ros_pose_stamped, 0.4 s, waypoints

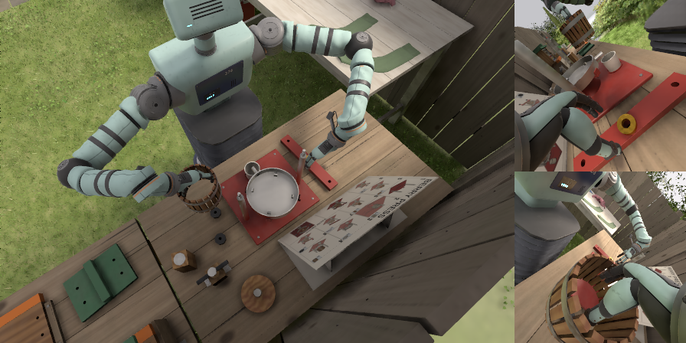R 392 -265 195, 0 -1 -100, 2 100 -1, 80, tips 13 -2 105, 18 89 104, 3 92 105. L 490 145 66, -12 -1 -99, -7 100 0, 58, tips 12 -4 105, 18 -75 105, 3 -75 105. Base. Camera 789 -261 966, -38 21 -90, 57 82 -5
right_pose: {position: {x: 0.3921, y: -0.2645, z: 0.1952}, orientation: {x: -0.012, y: -1.000, z: 0.005, w: 0.002}}
right_gripper: {position: 0.0799}
right_thumb: {thumb_x: 0.0130, thumb_y: -0.0019, thumb_z: 0.1054}
right_index: {index_x: 0.0181, index_y: 0.0890, index_z: 0.1042}
right_middle: {middle_x: 0.0033, middle_y: 0.0922, middle_z: 0.1050}
left_pose: {position: {x: 0.4895, y: 0.1453, z: 0.0657}, orientation: {x: 0.033, y: -0.998, z: 0.003, w: 0.059}}
left_gripper: {position: 0.0578}
left_thumb: {thumb_x: 0.0124, thumb_y: -0.0042, thumb_z: 0.1045}
left_index: {index_x: 0.0177, index_y: -0.0746, index_z: 0.1051}
left_middle: {middle_x: 0.0030, middle_y: -0.0746, middle_z: 0.1049}
base: {forward: 0.0000, left: 0.0000, turn_left: 0.000}

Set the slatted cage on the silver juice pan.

right_pose: {position: {x: 0.4123, y: -0.1710, z: 0.2254}, orientation: {x: -0.046, y: -0.999, z: 0.000, w: 0.002}}
right_gripper: {position: 0.0806}
right_thumb: {thumb_x: 0.0163, thumb_y: -0.0159, thumb_z: 0.0992}
right_index: {index_x: 0.0180, index_y: 0.0893, index_z: 0.1047}
right_middle: {middle_x: 0.0023, middle_y: 0.1050, middle_z: 0.1000}
left_pose: {position: {x: 0.4895, y: 0.1455, z: 0.0659}, orientation: {x: 0.033, y: -0.998, z: 0.003, w: 0.058}}
left_gripper: {position: 0.0576}
left_index: {index_x: 0.0177, index_y: -0.0744, index_z: 0.1049}
left_middle: {middle_x: 0.0031, middle_y: -0.0747, middle_z: 0.1049}
